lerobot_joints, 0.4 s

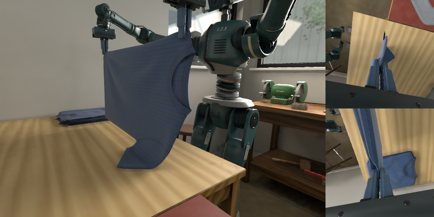R joints 109 47 -93 65 -83 106 -73, 543 -370 1207, -1 0 -100, 100 2 -1, 4. L joints 121 39 -114 75 -66 94 -57, 534 268 1206, 0 0 -100, 100 2 0, 5. Torso joints 486. Base. Camera 886 676 1101, -56 -81 -19, -82 57 1
{"right_j1.pos": 108.8, "right_j2.pos": 47.1, "right_j3.pos": -92.8, "right_j4.pos": 65.0, "right_j5.pos": -82.8, "right_j6.pos": 105.7, "right_j7.pos": -72.5, "right_grip.pos": 4, "left_j1.pos": 121.5, "left_j2.pos": 38.8, "left_j3.pos": -113.8, "left_j4.pos": 74.8, "left_j5.pos": -66.1, "left_j6.pos": 93.6, "left_j7.pos": -57.1, "left_grip.pos": 4, "t1.pos": 486.4, "forward.pos": 0.0, "left.pos": 0.0, "turn_left.pos": 0.0}

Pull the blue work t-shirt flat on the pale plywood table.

{"right_j1.pos": 110.2, "right_j2.pos": 49.0, "right_j3.pos": -92.1, "right_j4.pos": 68.1, "right_j5.pos": -82.5, "right_j6.pos": 106.7, "right_j7.pos": -71.2, "right_grip.pos": 6, "left_j1.pos": 123.4, "left_j2.pos": 40.4, "left_j3.pos": -113.3, "left_j4.pos": 77.8, "left_j5.pos": -66.2, "left_j6.pos": 94.3, "left_j7.pos": -55.6, "left_grip.pos": 6, "t1.pos": 486.4, "forward.pos": 0.0, "left.pos": 0.0, "turn_left.pos": 0.0}
